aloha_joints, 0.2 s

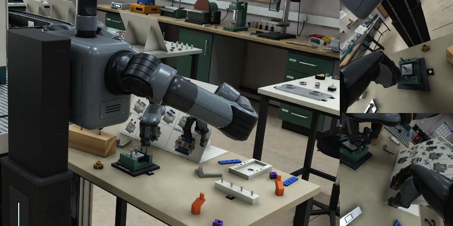R joints 42 57 -51 93 -81 60 124, 497 -90 90, 0 0 -100, 8 100 0, 53, tips 17 12 124, 27 81 125, 6 81 125, -13 40 67. L joints 82 49 -90 122 121 -58 -77, 328 -7 92, -1 -2 -100, 87 50 -2, 0, tips 17 -40 123, 24 -52 125, 6 -54 124, -13 -42 58. Torso joints 709. Base. Camera -892 -1221 734, 71 64 -29, 69 -72 8
[1.436, 0.852, -1.563, 2.123, 2.112, -1.009, -1.344, 0.00, 0.017, -0.040, 0.123, 0.024, -0.052, 0.125, 0.006, -0.054, 0.124, -0.013, -0.042, 0.058, 0.739, 0.993, -0.893, 1.620, -1.417, 1.054, 2.162, 0.55, 0.017, 0.012, 0.124, 0.027, 0.081, 0.125, 0.006, 0.081, 0.125, -0.013, 0.040, 0.067, 0.709, 0.000, 0.000, 0.000]

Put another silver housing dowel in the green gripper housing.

[1.433, 0.849, -1.566, 2.119, 2.108, -1.008, -1.346, 0.00, 0.018, -0.045, 0.122, 0.024, -0.050, 0.124, 0.006, -0.052, 0.123, -0.013, -0.042, 0.058, 0.739, 0.992, -0.893, 1.618, -1.416, 1.055, 2.161, 0.55, 0.017, 0.012, 0.124, 0.027, 0.080, 0.125, 0.006, 0.080, 0.125, -0.013, 0.041, 0.066, 0.709, 0.000, 0.000, 0.000]
